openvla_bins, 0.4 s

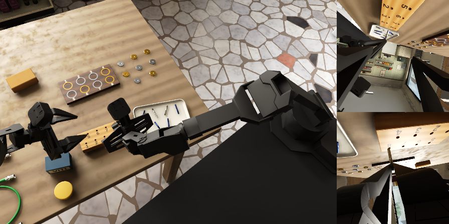R -160 35 823, -51 -25 82, -79 51 -34, 4. L -259 41 766, 70 -16 69, -53 -76 36, 66. Camera 826, 8 -48 -87

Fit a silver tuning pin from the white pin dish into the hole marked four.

121 134 125 125 126 125 0 128 128 128 128 128 128 255
